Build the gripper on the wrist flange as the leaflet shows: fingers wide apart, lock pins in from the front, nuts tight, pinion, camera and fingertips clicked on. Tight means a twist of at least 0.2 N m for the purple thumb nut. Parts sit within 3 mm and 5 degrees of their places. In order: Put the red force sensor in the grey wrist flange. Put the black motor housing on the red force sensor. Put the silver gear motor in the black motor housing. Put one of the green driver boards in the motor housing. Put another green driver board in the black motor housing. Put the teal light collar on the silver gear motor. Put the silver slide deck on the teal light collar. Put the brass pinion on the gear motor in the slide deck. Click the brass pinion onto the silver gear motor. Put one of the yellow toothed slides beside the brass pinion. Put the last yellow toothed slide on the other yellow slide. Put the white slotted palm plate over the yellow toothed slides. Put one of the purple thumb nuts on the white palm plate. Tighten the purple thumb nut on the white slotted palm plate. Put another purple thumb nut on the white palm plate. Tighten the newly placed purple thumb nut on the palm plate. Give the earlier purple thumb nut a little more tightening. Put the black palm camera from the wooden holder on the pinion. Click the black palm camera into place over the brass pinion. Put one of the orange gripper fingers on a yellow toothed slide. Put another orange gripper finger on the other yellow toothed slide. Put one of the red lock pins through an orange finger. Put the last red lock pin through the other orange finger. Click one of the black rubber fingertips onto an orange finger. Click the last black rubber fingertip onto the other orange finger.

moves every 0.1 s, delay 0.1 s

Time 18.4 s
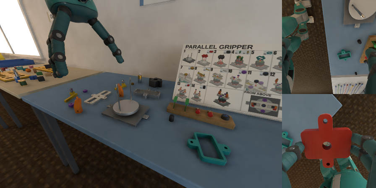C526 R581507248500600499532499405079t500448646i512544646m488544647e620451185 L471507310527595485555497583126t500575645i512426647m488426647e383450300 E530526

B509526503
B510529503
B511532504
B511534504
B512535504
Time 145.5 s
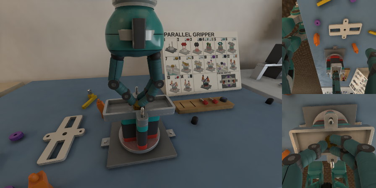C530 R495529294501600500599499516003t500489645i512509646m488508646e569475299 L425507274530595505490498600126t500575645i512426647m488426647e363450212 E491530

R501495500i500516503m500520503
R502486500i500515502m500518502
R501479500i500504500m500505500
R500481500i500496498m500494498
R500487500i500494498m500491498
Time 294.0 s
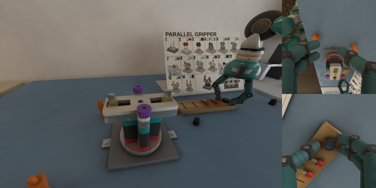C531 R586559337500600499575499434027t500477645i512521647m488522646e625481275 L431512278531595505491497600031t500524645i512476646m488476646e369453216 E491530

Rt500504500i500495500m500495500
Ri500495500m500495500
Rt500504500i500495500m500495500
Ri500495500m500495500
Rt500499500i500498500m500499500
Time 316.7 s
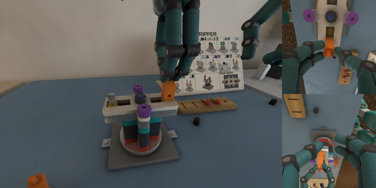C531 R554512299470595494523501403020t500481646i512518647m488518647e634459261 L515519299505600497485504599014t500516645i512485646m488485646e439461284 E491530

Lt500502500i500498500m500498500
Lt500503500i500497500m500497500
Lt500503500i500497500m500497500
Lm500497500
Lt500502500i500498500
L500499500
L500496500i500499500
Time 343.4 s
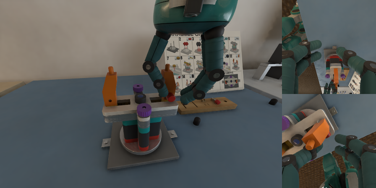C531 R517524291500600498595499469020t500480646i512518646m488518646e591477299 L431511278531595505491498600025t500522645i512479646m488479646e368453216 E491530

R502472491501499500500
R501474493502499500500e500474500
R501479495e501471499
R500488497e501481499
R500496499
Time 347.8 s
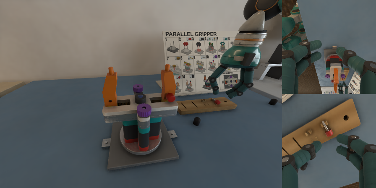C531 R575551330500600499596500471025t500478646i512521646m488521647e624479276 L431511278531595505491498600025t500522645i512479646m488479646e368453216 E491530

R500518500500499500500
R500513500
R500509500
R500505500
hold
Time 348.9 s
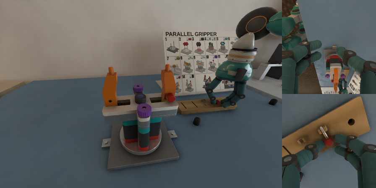C531 R575558330500600499596500471016t500484646i512517646m488516647e623482277 L431511278531595505491498600025t500522645i512479646m488479646e368453216 E491530

Rt500506500i500496500m500495500
Rt500501500i500496500m500495500
Ri500501500m500495500
Ri500501500m500495500
Rm500495500
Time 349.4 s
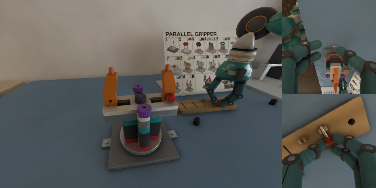C531 R575558330500600499596500471008t500487646i512515647m488509647e624482277 L431511278531595505491498600025t500522645i512479646m488479646e368453216 E491530

Rt500504498i500497499m500499499
Rt500506498i500495499m500499499
Rt500505498i500496499
hold
hold
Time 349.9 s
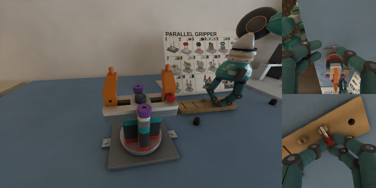C531 R575558330500600499596500471005t500488645i512515647m488506646e623482277 L431511278531595505491498600025t500522645i512479646m488479646e368453216 E491530

R500498500
R500496500
R500492500
R500489500
R500485500
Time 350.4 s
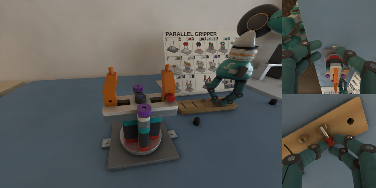C531 R575556330500600499596500471005t500489645i512515647m488506646e624481276 L431511278531595505491498600025t500522645i512479646m488479646e368453216 E491530

R500484500
R500487500
R500493500
R500497500
hold
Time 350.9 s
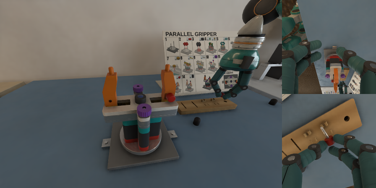C531 R575550330500600499596500471005t500489645i512515647m488506646e624478276 L431511278531595505491498600025t500522645i512479646m488479646e368453216 E491530

hold
hold
R500487500
R500473500
R500460501
R499452499500501500500
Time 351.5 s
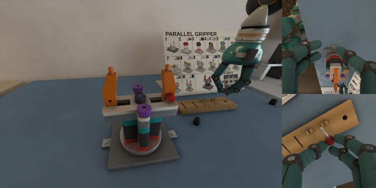C531 R575542330500600499596500471005t500489645i512515647m488506646e625474276 L431511278531595505491498600025t500522645i512479646m488479646e368453216 E491530

R497447497
R492451492
R483463481499500500500i500494498
R473476469t500503499i500495498
R467488463t500504499i500494498m500499499
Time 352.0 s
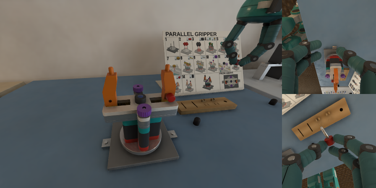C531 R569518324500600499596500471005t500489645i512515647m488506646e625465275 L431511278531595505491498600025t500522645i512479646m488479646e368453216 E491530

R465497461499501500500t500505498e494496506
R465500460t500504498
R465500460t500505498
R464500460i500493498m500499500
R464500460t500504499i500494498
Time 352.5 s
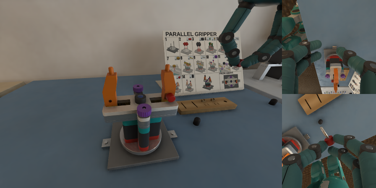C531 R551516303501600499595499470004t500489645i512515647m488505645e620465281 L431511278531595505491498600025t500522645i512479646m488479646e368453216 E491530

R465500460t500502500i500495499m500501501
R464501460498501500500i500495498
R463501461t500503499
R462500464
R458500471e448499526
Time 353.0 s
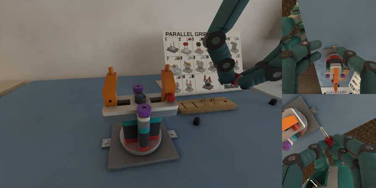C531 R531516281501600498595498469004t500488646i512515647m488505646e601468295 L431511278531595505491498600025t500522645i512479646m488479646e368453216 E491530

R453500481
R449500495
R448500506
R449502511
R451506512500501501500t500505498
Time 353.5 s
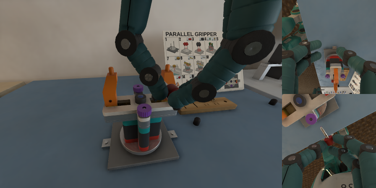C531 R504516277502600498595498469004t500488646i512515647m488505646e571468304 L431511278531595505491498600025t500522645i512479646m488479646e368453216 E491530

R460516511500501501500i500494498m500499499
R472525508t500506497
R485526505t500506497i500493498m500498499
R495522502t500507497i500492497
R500513501t500505498i500493498
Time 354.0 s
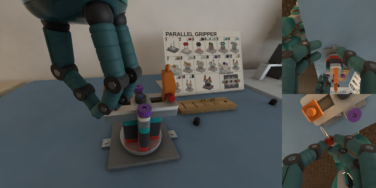C531 R488526281502600497595498468003t500490645i512515647m488504645e559474304 L431511278531595505491498600025t500522645i512479646m488479646e368453216 E491530

Rt500502499i500494498m500502501
R500500500i500495498
hold
hold
R500501503t500503499
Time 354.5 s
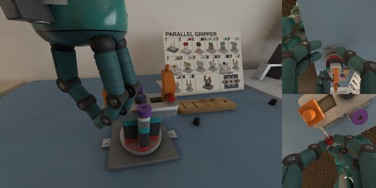C531 R488528281501600498595498468004t500489645i512515646m488505646e560475304 L431511278531595505491498600025t500522645i512479646m488479646e368453216 E491530

R499503505
R499503505
R499502504499501500500
R500501503
R500500501500500500500
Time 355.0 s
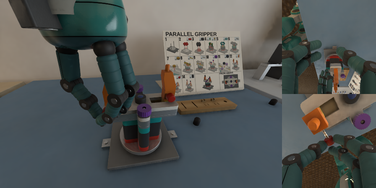C531 R488530283501600497594498467004t500488645i512515646m488506646e560476304 L431511278531595505491498600025t500522645i512479646m488479646e368453216 E491530

hold
R500500500
hold
R500500502
R500500503500499499500
R500500503
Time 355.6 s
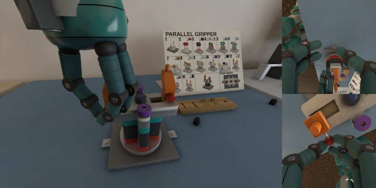C531 R488530284502600497595498468004t500488645i512515646m488506646e560476304 L431511278531595505491498600025t500522645i512479646m488479646e368453216 E491530

R499500504500500500500
R499500504
hold
R500500501
hold
hold
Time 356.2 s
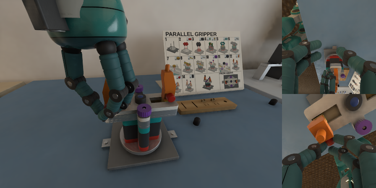C531 R488530285502600497595498468004t500488645i512515646m488506646e560475304 L431511278531595505491498600025t500522645i512479646m488479646e368453216 E491530

hold
R500500503
R499500506
R499500508
R499500508
R499500507
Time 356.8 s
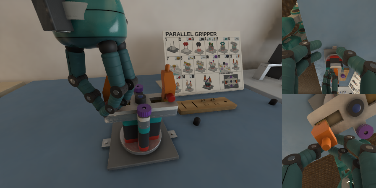C531 R487530288502600497595497468004t500488645i512515646m488506646e560475304 L431511278531595505491498600025t500522645i512479646m488479646e368453216 E491530

R499500506
hold
hold
hold
Rt500501499i500498499
Rt500501500i500499500
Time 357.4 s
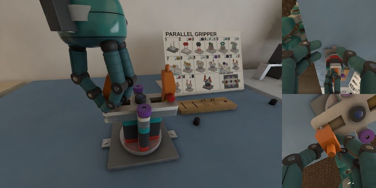C531 R487530290502600497595498468004t500488645i512515646m488506646e560475304 L431511278531595505491498600025t500522645i512479646m488479646e368453216 E491530

Rt500498500i500501500m500502500
Rt500497500i500503500m500503500
Rt500496500i500504500m500505500
Rt500494500i500505500m500510501
Ri500502500
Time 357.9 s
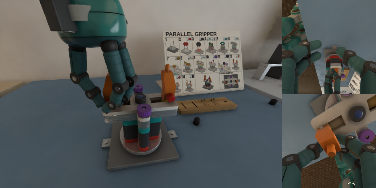C531 R487530290502600497595498468012t500485646i512518647m488509646e560475304 L431511278531595505491498600025t500522645i512479646m488479646e368453216 E491530

Rt500497500i500499500m500507501
hold
hold
R500498499
R500494496
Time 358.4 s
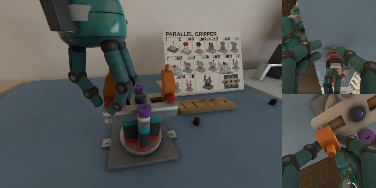C531 R487529289502600497595497468020t500481646i512518647m488517647e560475304 L431511278531595505491498600025t500522645i512479646m488479646e368453216 E491530

R501489493501499500500
R501485491
R501479491501499500500
R501473492501499500500
R501472492501499500500
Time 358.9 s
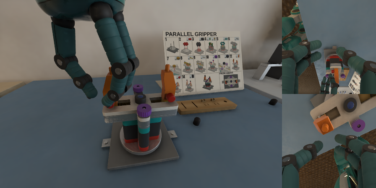C531 R488519285501600499595498470020t500481646i512518647m488517647e559469304 L431511278531595505491498600025t500522645i512479646m488479646e368453216 E491530

R501476493
R501484496
R500492498500500500500
hold
hold
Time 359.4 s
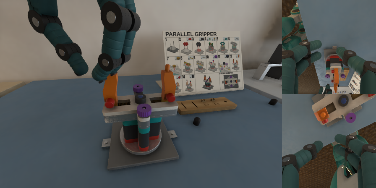C531 R488512283501600500595499470020t500481646i512518647m488517647e559465304 L431511278531595505491498600025t500522645i512479646m488479646e368453216 E491530

hold
R497507502
R493514503
R490522503
R489527503
R493528502
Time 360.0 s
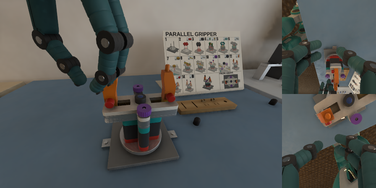C531 R485519284502600499595498470020t500481646i512518647m488517647e556470304 L431511278531595505491498600025t500522645i512479646m488479646e368453216 E491530

R497525500
R500520500501499501500
R501514501
R500507503
R499502505
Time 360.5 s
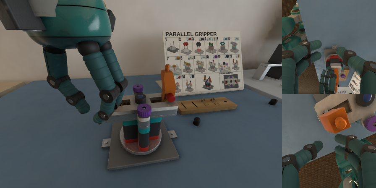C531 R484530285501600500596499471020t500481646i512518647m488517647e556475304 L431511278531595505491498600025t500522645i512479646m488479646e368453216 E491530

R499500505
R500499503
R500499503
R500499503
hold
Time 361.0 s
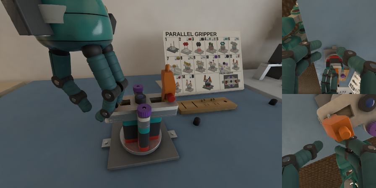C531 R483530287501600500596499471020t500481646i512518647m488517647e556475304 L431511278531595505491498600025t500522645i512479646m488479646e368453216 E491530

hold
hold
R500498496
R501494493
R501487492
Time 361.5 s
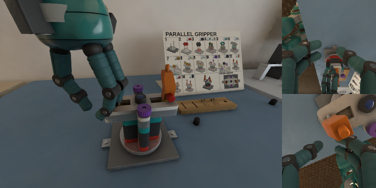C531 R483529286501600500596499471020t500481646i512518647m488517647e556474304 L431511278531595505491498600025t500522645i512479646m488479646e368453216 E491530

R501480493
R501473494
R501469496
R500471498
R500477498
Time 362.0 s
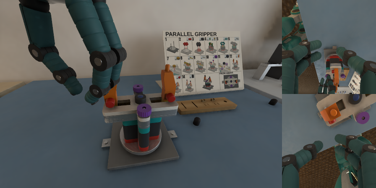C531 R484516283501600501596500471020t500481646i512518647m488517647e555466304 L431511278531595505491498600025t500522645i512479646m488479646e368453216 E491530

R500487499
R500495500
hold
hold
R510497504500503500500t500492500i500508500m500508500
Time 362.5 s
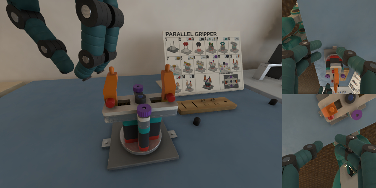C531 R484511283501600500596499471020t500481646i512518647m488517647e555464303 L431511278531595505491498600025t500522645i512479646m488479646e368453216 E491530

R521493510500506500500
R532490515500509500500m500507500
R540489518499511500500
R543490520499511500500
R544493520500511500500
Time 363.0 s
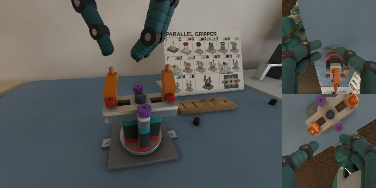C531 R502506291500600500589500455036t500473646i512526647m488526647e574462303 L431511278531595505491498600025t500522645i512479646m488479646e368453216 E491530

R544496520500512499500
R544499521500512499500
R544505521500512499500
R542512519500511500500
R539520517500511500500
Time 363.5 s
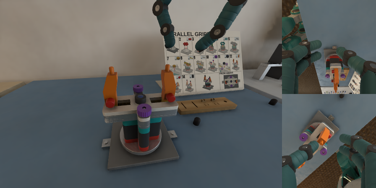C531 R525508302500600499577499437036t500473646i512526647m488526647e599464296 L431511278531595505491498600025t500522645i512479646m488479646e368453216 E491530

R535528516500512499500
R529536514500512499500
R524540512500511500500
R521542510500511500500e518514488
R519543508501512500500
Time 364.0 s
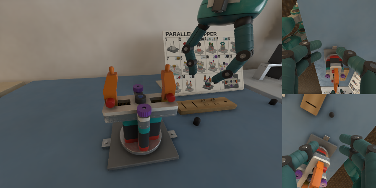C531 R541527309501600499562499421036t500473646i512526647m488526647e612471288 L431511278531595505491498600025t500522645i512479646m488479646e368453216 E491530

R517541507501511500500
R515536507500509500500
R511528506500507500500
R508520504500505500500
R504511501500503500500
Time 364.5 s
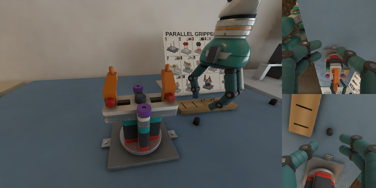C531 R548545312500600499549498413036t500473646i512526647m488526647e616478284 L431511278531595505491498600025t500522645i512479646m488479646e368453216 E491530

hold
hold
hold
R498508499
R497518499
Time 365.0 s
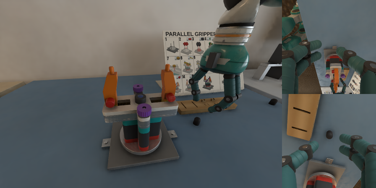C531 R548547312500600499548499412036t500473646i512526647m488526647e616479284 L431511278531595505491498600025t500522645i512479646m488479646e368453216 E491530

R497524499
R496524499501500500500
R498523499
R499519500
R500514499
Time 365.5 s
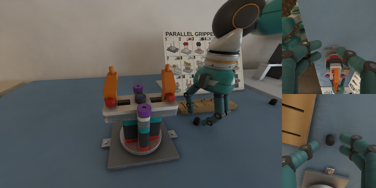C531 R547558312501600499548499412036t500473646i512526647m488526647e615485284 L431511278531595505491498600025t500522645i512479646m488479646e368453216 E491530

R500510499
R500505500
hold
hold
Rt500506500i500495500m500494500
hold
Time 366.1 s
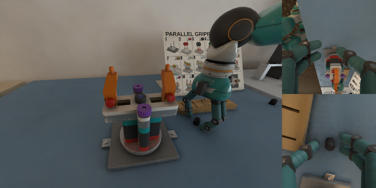C531 R546562311500600499548499412034t500474646i512525647m488525647e614488284 L431511278531595505491498600025t500522645i512479646m488479646e368453216 E491530

Rt500506500i500495500
Rt500506500i500495500m500494500
Rt500506500i500495500m500494500
Rt500506500i500495500m500494500
Rt500506500i500495500m500494500
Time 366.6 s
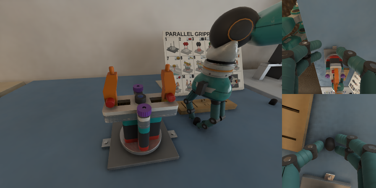C531 R546562311500600499548499412016t500484646i512517647m488516647e614488284 L431511278531595505491498600025t500522645i512479646m488479646e368453216 E491530

Rt500505500i500495500m500494500
Rt500501500i500495500m500499500
Rt500504498i500498499m500497498
Rt500509496i500495498m500493497
Rt500510496m500492497
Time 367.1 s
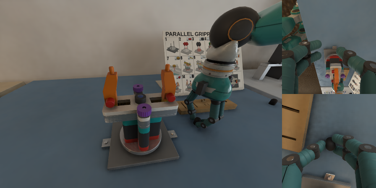C531 R546562311500600499548499412009t500487645i512513647m488513647e614488284 L431511278531595505491498600025t500522645i512479646m488479646e368453216 E491530

Rt500510496i500494498m500491497
Ri500494497
R500499500
R500497500
R500494500
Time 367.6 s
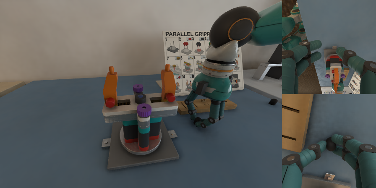C531 R546561311500600499548499412007t500488645i512513646m488513647e614487284 L431511278531595505491498600025t500522645i512479646m488479646e368453216 E491530

R500491500
R500488500
R500484500
R500485500t500510496m500491496
R500490500
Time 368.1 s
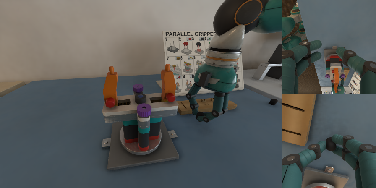C531 R547554311500600500548500412007t500488645i512513646m488513647e615484284 L431511278531595505491498600025t500522645i512479646m488479646e368453216 E491530

R500495500
hold
hold
hold
R498488499500497500500
R495475498499494500500
